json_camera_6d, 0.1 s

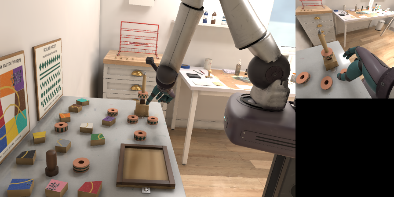R 27 9 1054, -50 63 59, 63 -20 75, 62, tips 15 8 125, 24 85 125, 7 85 125, -10 40 66, -21 39 59. Base. Camera 453, 9 -94 -33
{"arm": {"position": [0.027, 0.009, 1.054], "rotation": [-0.589, -0.750, 0.300, 0.631, -0.196, 0.750], "gripper": 0.062, "thumb": [0.015, 0.008, 0.125], "index": [0.024, 0.085, 0.125], "middle": [0.007, 0.085, 0.125], "ring": [-0.010, 0.040, 0.066], "little": [-0.021, 0.039, 0.059]}, "base": [0.000, 0.000, 0.000]}

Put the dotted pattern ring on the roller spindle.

{"arm": {"position": [0.033, 0.043, 1.044], "rotation": [-0.564, -0.746, 0.355, 0.683, -0.180, 0.708], "gripper": 0.062, "thumb": [0.015, 0.008, 0.125], "index": [0.024, 0.085, 0.125], "middle": [0.007, 0.085, 0.125], "ring": [-0.010, 0.041, 0.066], "little": [-0.021, 0.040, 0.060]}, "base": [0.000, 0.000, 0.000]}
